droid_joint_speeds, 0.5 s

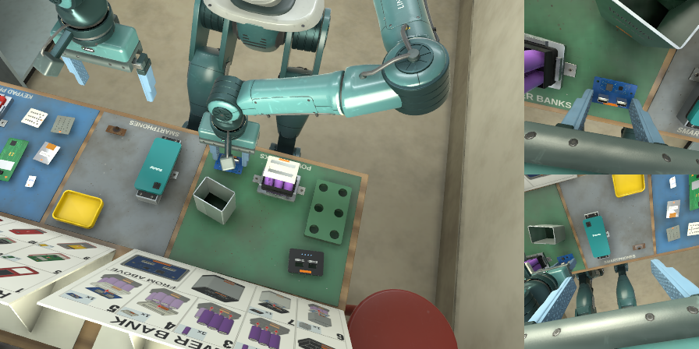R joints 100 38 -81 109 -78 101 -107, 406 -131 252, 0 0 -100, 0 -100 0, 110. L joints 93 21 -116 110 -96 65 -89, 368 47 25, 0 -1 -100, 4 -100 1, 54. Torso joints 358. Base. Camera 774 196 815, -44 -8 -90, -26 97 4

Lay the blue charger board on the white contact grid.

[0.00, 0.00, 0.00, 0.00, 0.00, 0.00, 0.00, 0.00, 0.00, 0.00, 0.00, 0.00, 0.00, 0.00, 0.00, 0.69, 0.000, 0.000, 0.000, 0.000]
